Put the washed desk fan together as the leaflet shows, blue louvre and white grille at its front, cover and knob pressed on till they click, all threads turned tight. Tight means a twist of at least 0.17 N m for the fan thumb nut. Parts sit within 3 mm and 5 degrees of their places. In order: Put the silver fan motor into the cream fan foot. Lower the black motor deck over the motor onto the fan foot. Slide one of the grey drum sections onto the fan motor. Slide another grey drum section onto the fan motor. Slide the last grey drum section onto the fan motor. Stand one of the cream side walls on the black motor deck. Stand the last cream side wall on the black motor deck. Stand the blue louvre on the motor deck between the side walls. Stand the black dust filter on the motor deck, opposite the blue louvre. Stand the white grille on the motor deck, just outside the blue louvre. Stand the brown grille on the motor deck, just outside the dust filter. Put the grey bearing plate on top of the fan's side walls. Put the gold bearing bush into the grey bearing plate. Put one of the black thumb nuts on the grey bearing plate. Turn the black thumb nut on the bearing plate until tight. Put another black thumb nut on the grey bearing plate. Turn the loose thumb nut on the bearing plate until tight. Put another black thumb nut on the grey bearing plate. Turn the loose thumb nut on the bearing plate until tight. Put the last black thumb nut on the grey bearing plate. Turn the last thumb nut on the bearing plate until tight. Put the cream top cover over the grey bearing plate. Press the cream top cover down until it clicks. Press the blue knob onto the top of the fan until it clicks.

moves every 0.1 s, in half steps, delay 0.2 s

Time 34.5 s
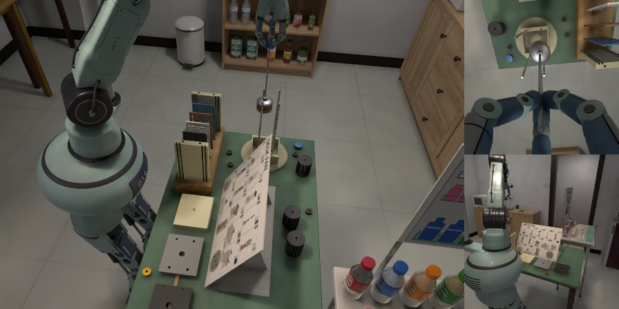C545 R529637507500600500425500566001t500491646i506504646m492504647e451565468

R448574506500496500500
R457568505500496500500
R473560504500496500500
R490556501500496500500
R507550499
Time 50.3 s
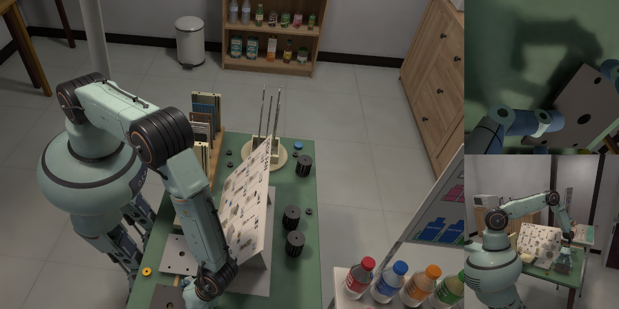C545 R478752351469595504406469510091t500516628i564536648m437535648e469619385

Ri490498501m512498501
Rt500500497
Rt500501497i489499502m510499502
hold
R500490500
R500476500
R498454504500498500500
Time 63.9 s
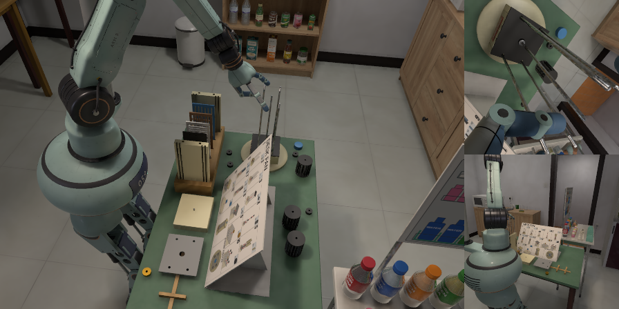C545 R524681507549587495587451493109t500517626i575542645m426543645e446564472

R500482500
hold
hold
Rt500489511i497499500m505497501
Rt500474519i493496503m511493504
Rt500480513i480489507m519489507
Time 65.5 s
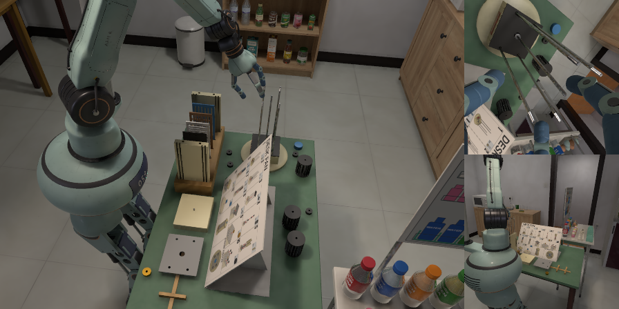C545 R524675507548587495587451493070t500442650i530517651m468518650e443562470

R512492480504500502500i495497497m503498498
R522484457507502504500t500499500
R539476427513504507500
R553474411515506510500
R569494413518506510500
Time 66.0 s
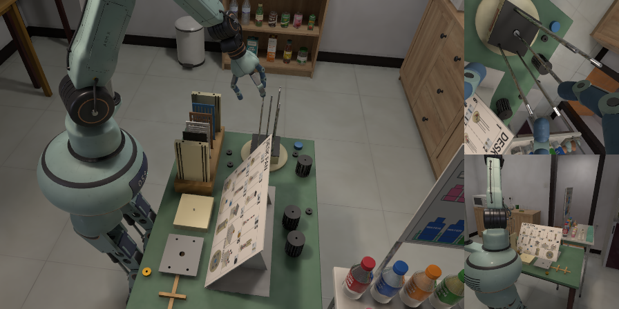C545 R527673501546589498588454490068t500430647i523513647m474515647e443560465

R577524424518506510500
R582552441518506510500
R583568460520506512500
R584576475528508515500
R585580485535510519500
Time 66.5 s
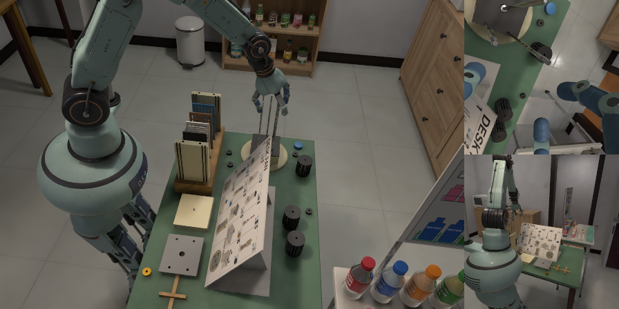C545 R547678481537592511591466477068t500430647i523513647m474515646e459569458

R582582496534510518500
R576588508528508515500
R572592517520506509500
R569596520513504505500
R558600520508502503500
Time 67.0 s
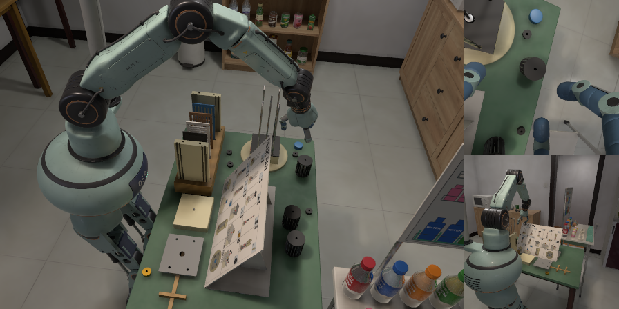C545 R569701479524591534592490463068t500430647i523513647m474515646e485596453

R543600517507502502500
R522584512
R507564507
R498534504
R497512503
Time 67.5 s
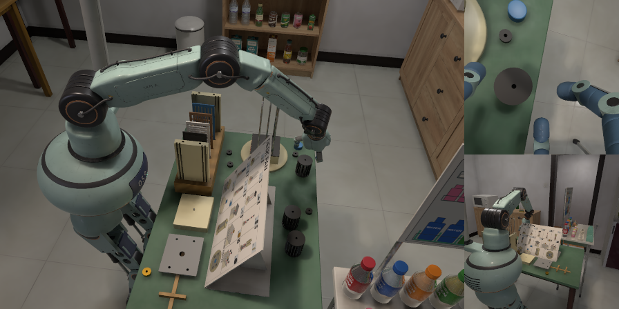C545 R581726483522590539592495461068t500430647i523513647m474515646e496620454

hold
hold
R499516501t500497500
R496532504
R496542504500502500500
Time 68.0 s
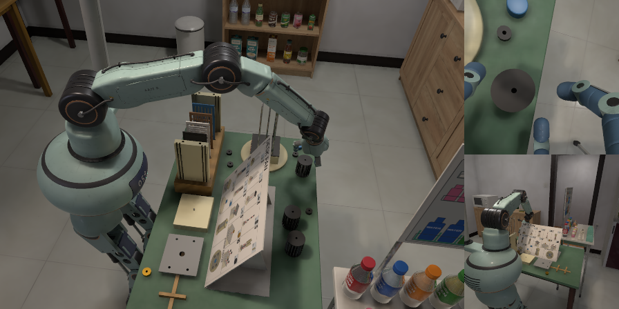C545 R580729483522589539592494461068t500430647i523513647m474515646e496622454

R496544501
R497538500
R500526500
hold
hold
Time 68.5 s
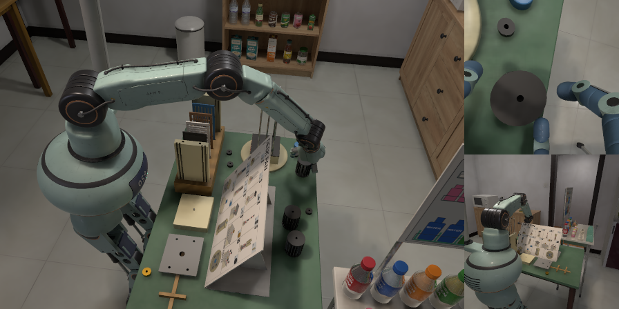C545 R579739484523589539591494460070t500427647i523513647m474515646e497628455

R500500500
hold
Rt500509501i497498501m503498501
Rt500511502
Rt500510502
Rt500508501i497499501m503498501
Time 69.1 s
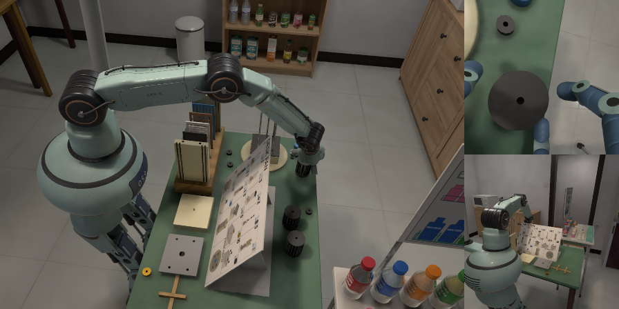C545 R580740484523589539591494460066t500432647i522513647m475514647e498629455

Rt500505500i497499501m503498501
Rt500504499i497498500m503498500
Rt500503499i496498500m505498500
Rt500504499i495497499m505497499
Rt500504499m505498499
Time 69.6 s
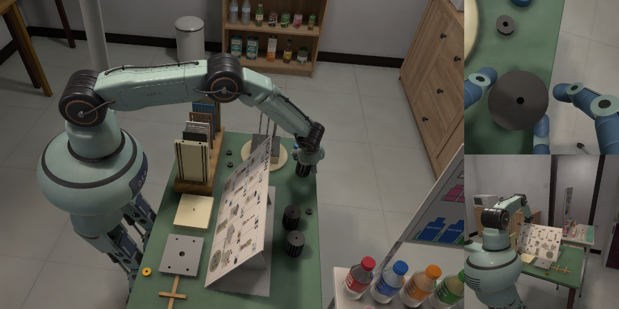C545 R580740484523589539591494460052t500442648i518510648m479512648e498629455

Rt500504499i495497499m505497499
Rt500505499i495497499m505496499
Rt500506499m505495498
Rt500507499i494497498m506494497
R500498500t500508499i493496497m505493497
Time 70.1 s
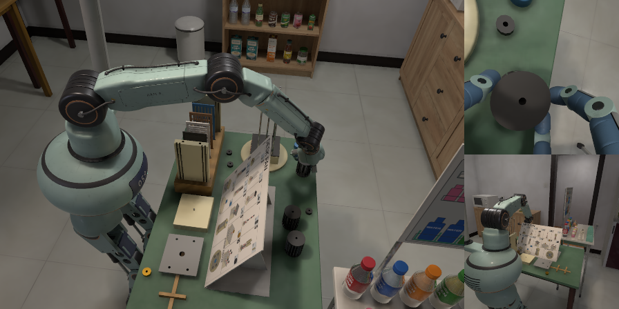C545 R580740484523589539591494460043t500446647i513508648m484511648e498629455

R500484500t500509500m505492497
R500468500t500511500i494495497
R497444503499494501500
R496422507500486503500
R488402517501468501500
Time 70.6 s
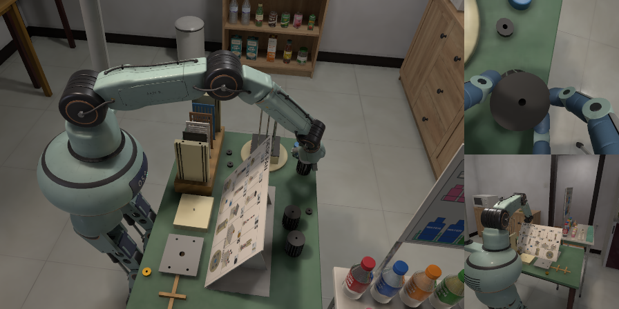C545 R580737484523589539591494460042t500446646i511507648m483510648e497626455

R480390528500452500500
R476386536500450500500
R475386540499454501500
R473388542500460503500
R472388543501462501500
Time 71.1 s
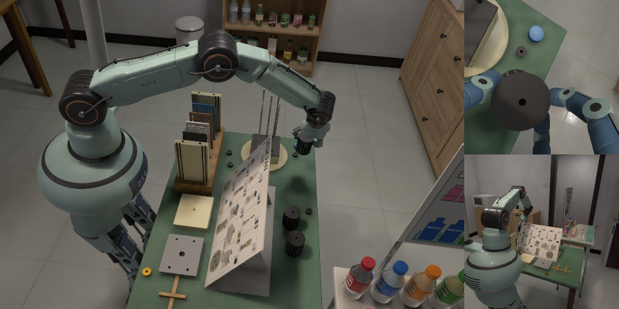C545 R575707491508589544600494494042t500447647i511508648m483510648e492610456

R468390544501460501500
R462392544500454503500
R454394544499442501500
R444400542500432500500
R431408538501426501500
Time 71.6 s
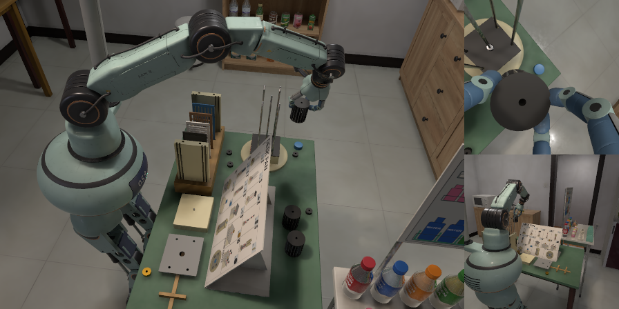C545 R565677502490590543594495533042t500447647i511508648m483510648e488602462

R420424535500424503500
R416454530500432503500
R422488522500446503500
R450514511500470503500
R482528504
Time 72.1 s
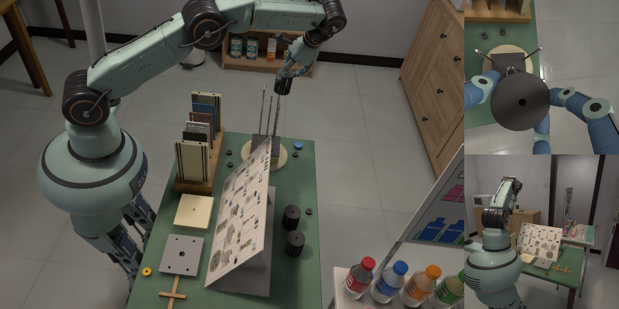C545 R547658511467590530559495580042t500447647i511508648m483510648e484597469

R500522500500498500500
R503508500
hold
hold
R500502497
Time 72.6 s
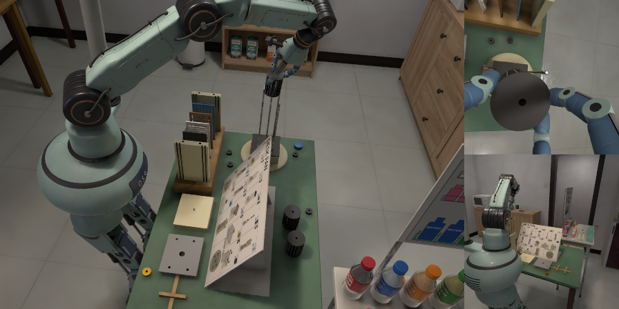C545 R541662512463589525548495588042t500447647i511508648m483510648e481594470

R502508496
R502510496
R502510496
R500510497
R500512500
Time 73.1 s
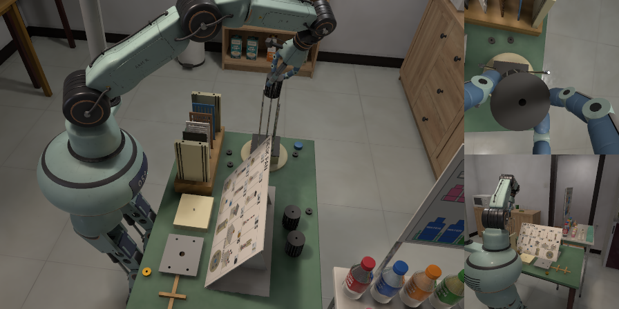C545 R541664511463589525548495588042t500447647i511508648m483510648e482595470

R500512500
R500512500
R500510500
R500510500
R500508500
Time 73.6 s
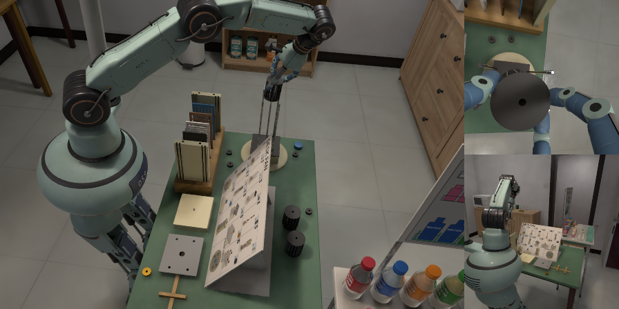C545 R541666511463589525548495588042t500447647i511508648m483510648e482595470

hold
hold
hold
R500506500
R497516500
R496528498
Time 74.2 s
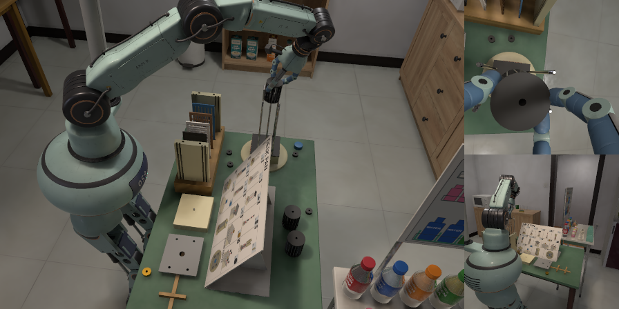C545 R541668511463589525548495588042t500447647i511508648m483510648e482595470

R497540500
R497560500
R499578501
R500592500
R500598500
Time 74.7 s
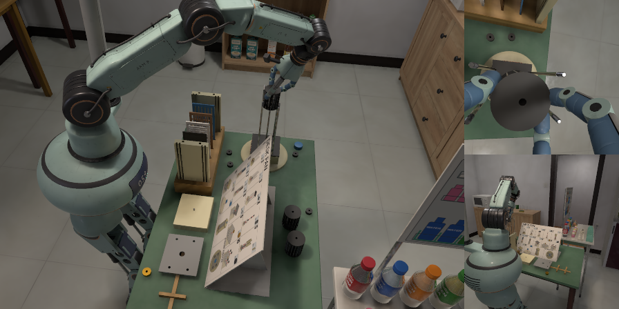C545 R540678511463589526548495588042t500447647i511508648m483510648e483597471

R500600500
R500598500
R500594500
R500588500
R500570500
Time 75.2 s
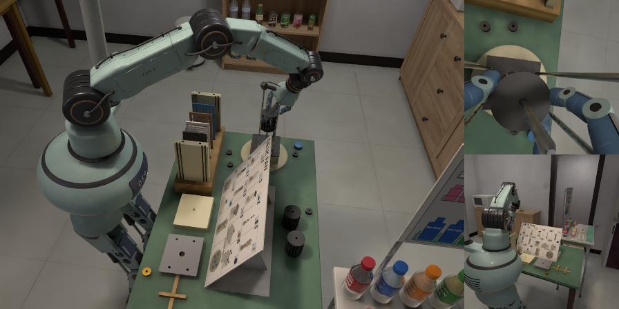C545 R540704511463589525548495588042t500447647i512508648m483510648e489609472

R499550501
R499534501
R500522500
R500512500
hold
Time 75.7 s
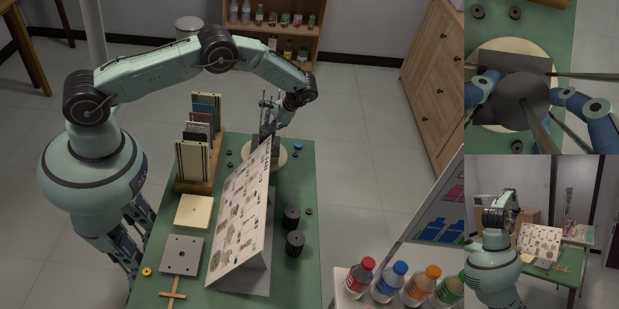C545 R540721511463589526548495588042t500447647i512508648m483510648e492619473

hold
Rt500490500i503502500m497502500
Rt500490499
Rt500490499
Rt500494500i503502500m497502500
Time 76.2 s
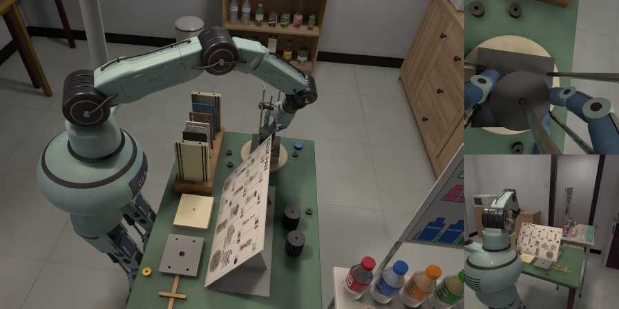C545 R540723511463589525548495588045t500443647i513508648m483510648e493620473

Rt500500501i503501499m497501499
Rt500503500i503501499m497501499
Rt500504500m497501499
Rt500503500i502501500
hold
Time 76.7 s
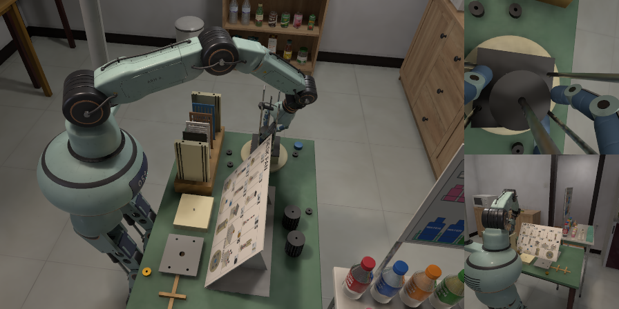C545 R540723511463589525548495588055t500439646i517510647m478513647e493620473

hold
R500488500
R500472500
R500448500
R497424500
R497398500
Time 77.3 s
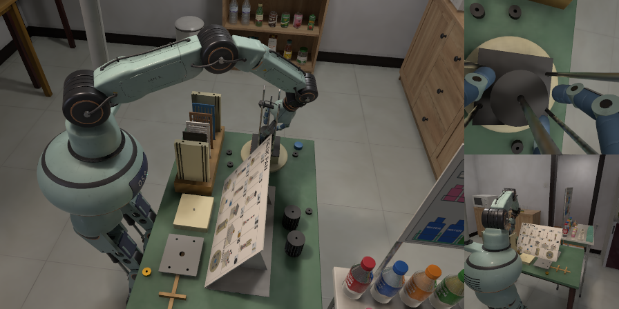C545 R540720511463589526548495588056t500440647i518511647m477513647e492618473

R500386500
R500380500
R503380497500502503500
R512386489500514503500
R525398474500528500500
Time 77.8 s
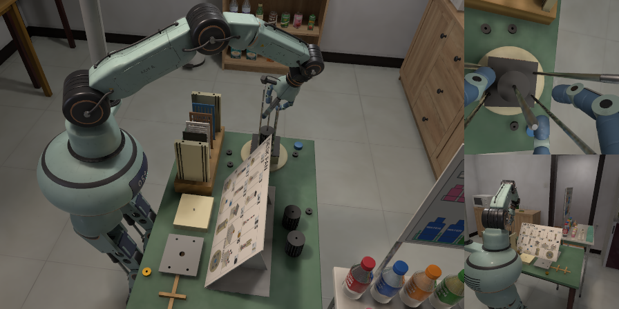C545 R540692511464590526548494588056t500440647i518511647m477513647e486602471

R541436444500540500500
R553480416501548501500
R553512399501538501500
R549526392500526500500
R541538392500520500500
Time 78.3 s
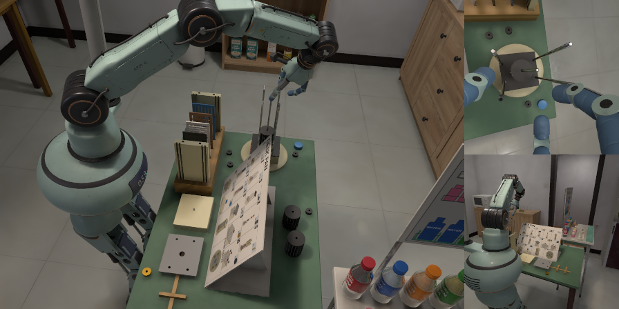C545 R550672497473589536574495568056t500440647i518511647m477513647e484595459

R535544392500522500500
R530548395499526499500
R525552396499530499500
R518560400499530499500
R514568401499528499500
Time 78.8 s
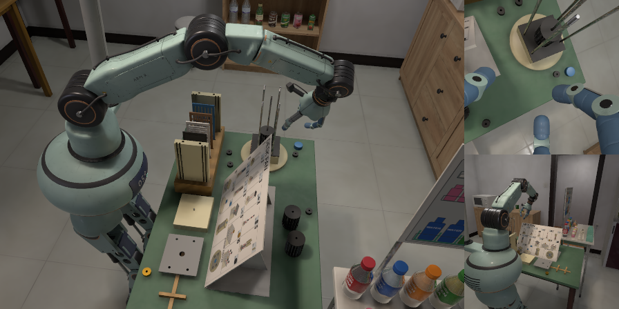C545 R560683468482589541587495549056t500440647i518511647m477513647e489602444

R507574405500526500500
R502578407500526500500
R498580411497524500500
R494584415497522500500
R493590426499520499500
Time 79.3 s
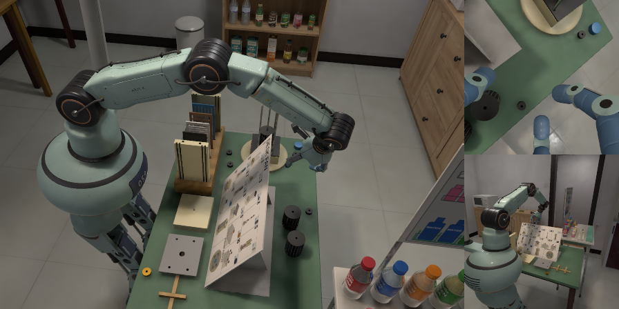C545 R563701444492589545596495527056t500440647i518511647m477513647e490609432

R494594439499516499500
R497584465499510499500
R500562492
R500534500
hold
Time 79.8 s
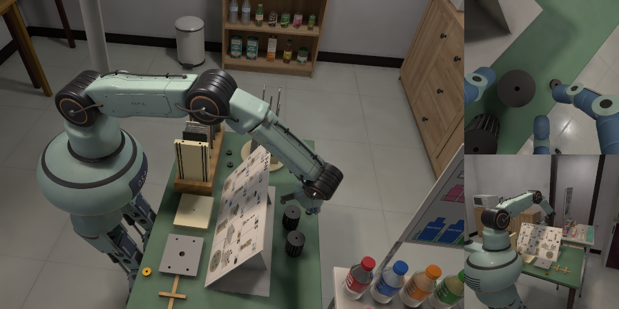C545 R561725426499589545599495512056t500440647i518511647m477513647e492622422

hold
hold
Rt500495500i503502499m497502500
hold
Rt500495500i504502500
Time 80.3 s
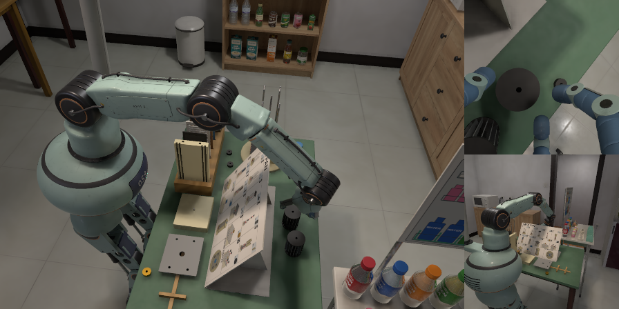C545 R561729426500590544599495511056t500440647i518511647m477513647e493624421

Rt500496500
Rt500496500i502501500
Rt500496500
Rt500496500
Rt500497500
Rt500497500
hold
Rt500498500
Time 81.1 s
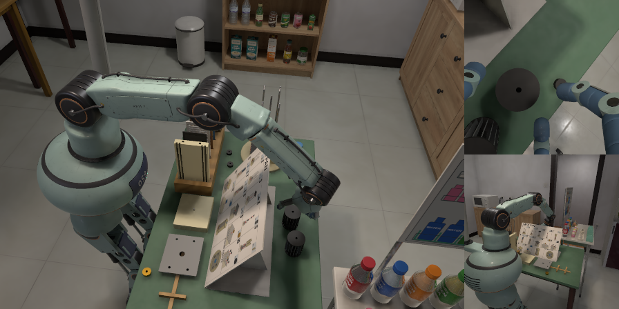C545 R561729426500590544599495511069t500428647i523513646m474515647e493624421

hold
R500502500
R500514503
R500528506
R500540506
R503544503
R501536501
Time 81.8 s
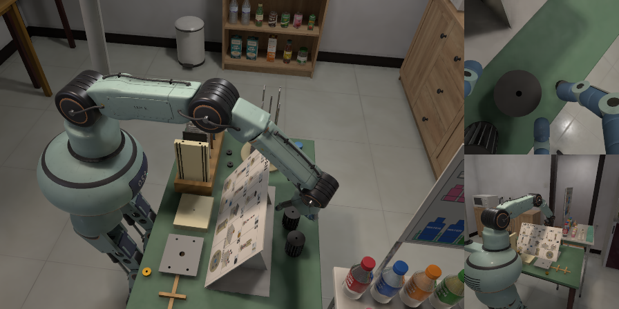C545 R561734427499590545599495512070t500427647i523513646m474515647e494628422

R500522500
R500510500
hold
hold
Rt500509501i497498501m504498501
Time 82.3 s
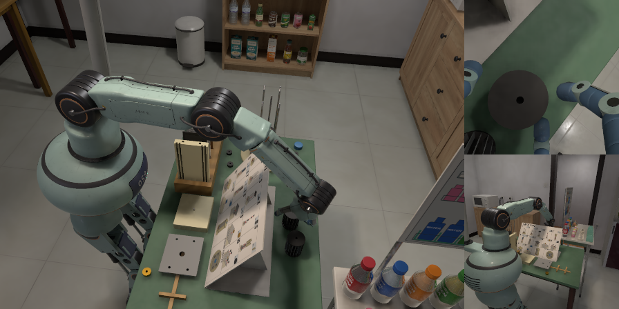C545 R562740427500590544599495511070t500427647i523513646m474515647e494633421

Rt500510502m503498501
Rt500510502m503498501
Rt500508501i497498501m503498501
Ri497498500m504498500
Rt500504499i497498500m504497499
Rt500503499i497498500m505497499
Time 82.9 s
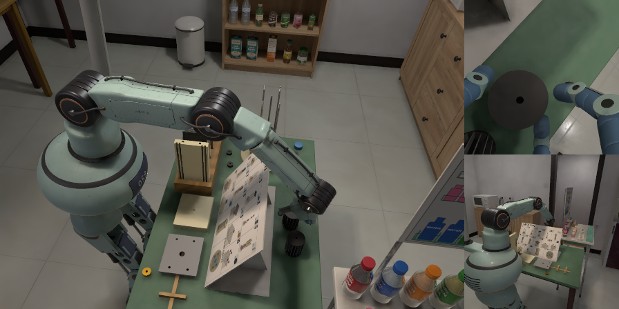C545 R561740427500590544599495511055t500440649i519511648m478513648e494633421

Rt500503499i497498500m505497499
Rt500504499i497498500m505498499
Rt500504499i496498500m504498499
Rt500504499i496498499m505497499
Rt500505499i496498499m504496499
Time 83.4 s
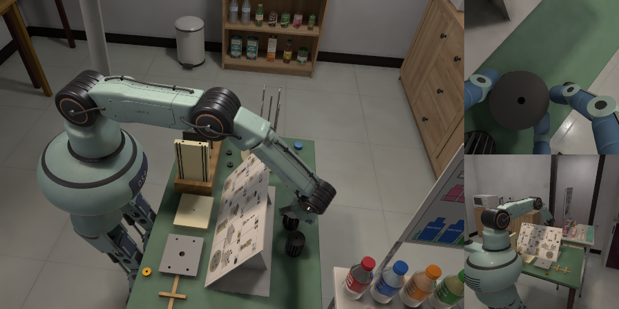C545 R561740427500590544599495511044t500445647i515508648m484510647e494633421

Rt500506499i495497498m503495499
R500490500t500508499i495497498m504494498
R500476500t500509499i495497498m505493497
R499456501t500510500i495496498m505492497
R498438507501498501500
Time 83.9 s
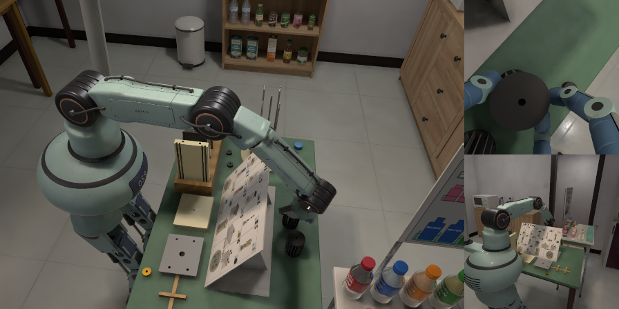C545 R561738427500590544599495511042t500446646i512508647m484510648e494632422

R501418527501490501500
R502406548500482500500
R501404562500478500500
R500404569500478500500
R498406571501478501500
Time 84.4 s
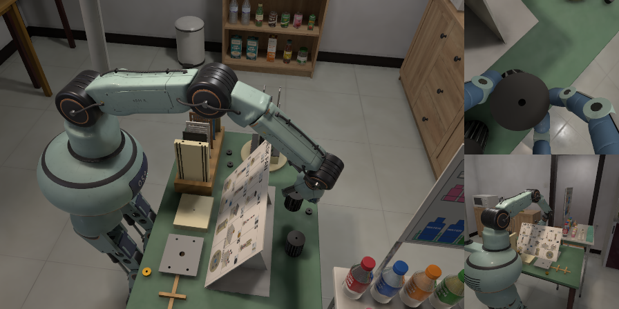C545 R562715437495589544597494522041t500447646i512508648m484509648e492615428

R500404572501478501500
R500408572501478501500
R497408575500476500500
R492410576500478500500
R491410578501478501500
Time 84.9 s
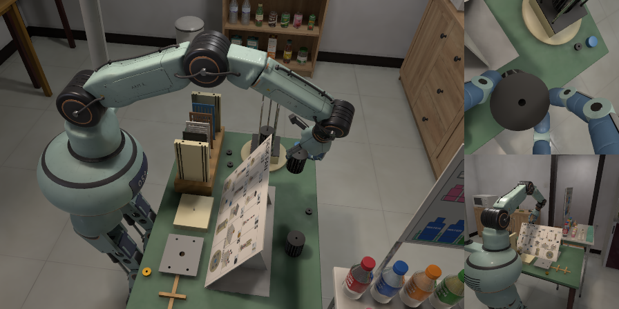C545 R561690456486590542590494542041t500447646i512508648m484509648e489603439

R485414577501480501500
R481416579501480501500
R474420580500480500500
R468424583500480500500
R462432588501476501500
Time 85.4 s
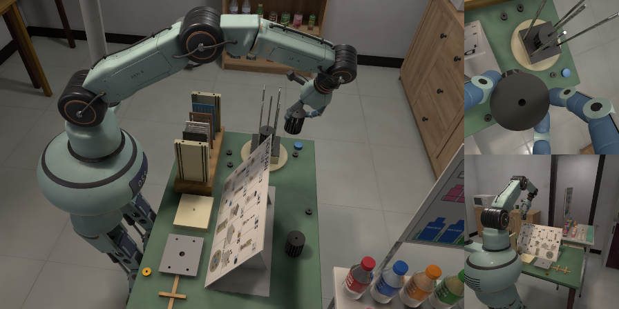C545 R557668476478590539582495557041t500447646i512508648m484509648e486596449

R458444592501470501500
R456466599501462501500
R455488601501458501500
R464516584501462501500
R473534559500472500500
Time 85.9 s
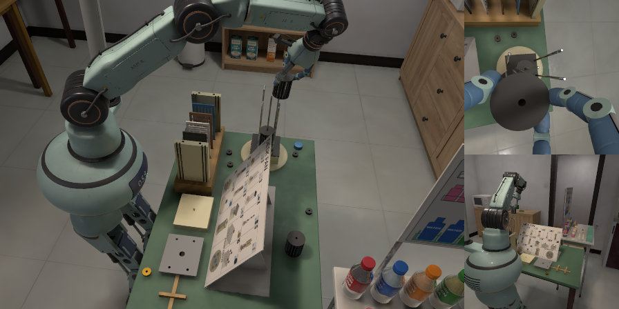C545 R546654501468589531562495578041t500447646i512508648m484509648e481591462

R487538529500486500500
R496528510
R500514500
hold
hold
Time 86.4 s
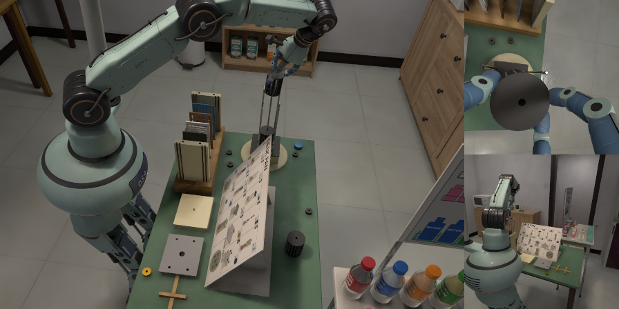C545 R541661512463589525548495588041t500447646i512508648m484509648e481594470

R501502499
R501506499
R500508497
R500510497
R501510499
R501512499
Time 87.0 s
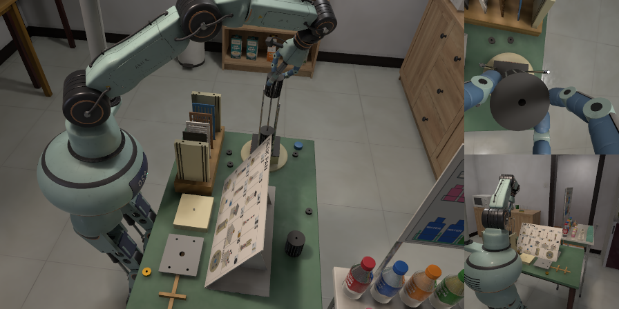C545 R541663511463589526548495588041t500447646i512508648m484509648e482594470

R500512500
R500512500
R500512500
R500512500
R500510500
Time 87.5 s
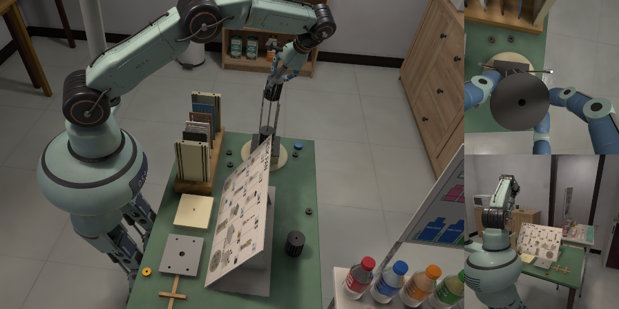C545 R541666511463589526548495588041t500447647i512508648m484509648e482595470

R500508500
hold
hold
hold
R500506500
R497512500
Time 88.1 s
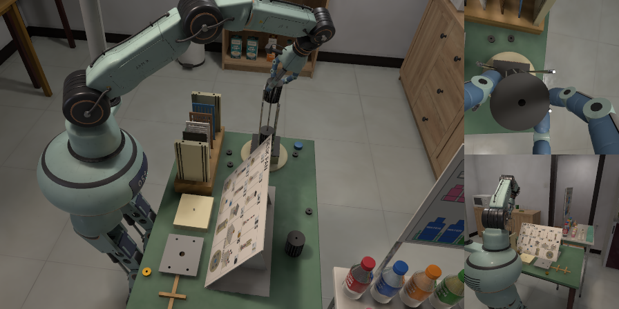C545 R541668511463589526548495588041t500447647i512508648m484509648e482595470

R497522500
R497532500
R497550500
R497566500
R500582500
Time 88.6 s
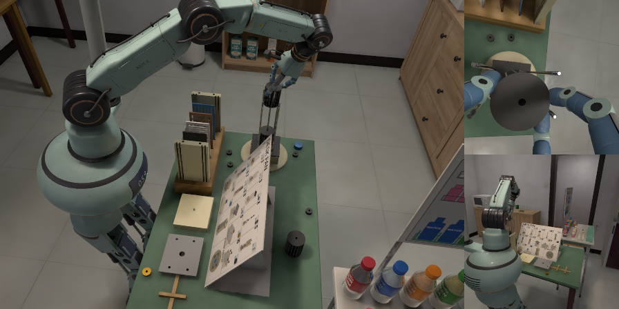C545 R540674511463589526548495588041t500447647i512508648m484509648e483596470

R500592500
R500588500
R500576500
R500558500
R500542500
